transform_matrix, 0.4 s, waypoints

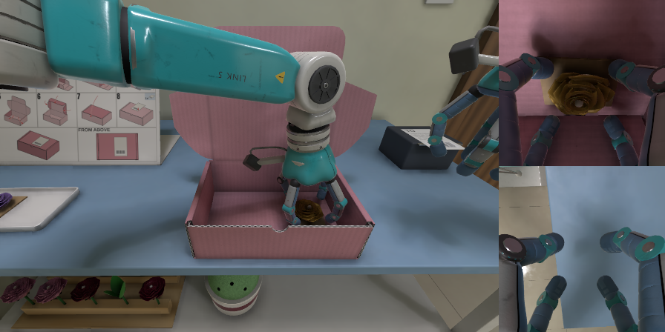R 397 -280 154, 4 12 -99, 69 -72 -6, 45, tips 0 -29 123, 29 0 123, 0 29 123, -29 0 123. L 447 -107 27, 0 -16 -99, 72 68 -11, 63, tips 0 38 123, 39 0 123, 0 -39 123, -39 0 123. Base. Head 0 32. Camera 166 0 287, 85 0 -53, 0 -100 0
right matrix: 0.723 0.690 0.040 0.397 0.682 -0.721 0.125 -0.280 0.115 -0.063 -0.991 0.154; gripper: 0.045; thumb: 0.000 -0.029 0.123; index: 0.029 0.000 0.123; middle: 0.000 0.029 0.123; ring: -0.029 0.000 0.123
left matrix: -0.694 0.720 -0.002 0.447 0.710 0.685 -0.163 -0.107 -0.116 -0.115 -0.987 0.027; gripper: 0.063; thumb: 0.000 0.038 0.123; index: 0.039 0.000 0.123; middle: 0.000 -0.039 0.123; ring: -0.039 0.000 0.123
base: 0.000 0.000 0.000
head: -0.001 0.557

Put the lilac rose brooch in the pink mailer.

right thumb: 0.000 -0.029 0.124; index: 0.029 0.000 0.124; middle: 0.000 0.029 0.124; ring: -0.029 0.000 0.124
left matrix: -0.694 0.720 -0.002 0.446 0.711 0.684 -0.163 -0.105 -0.116 -0.114 -0.987 0.046
base: 0.000 0.000 0.001
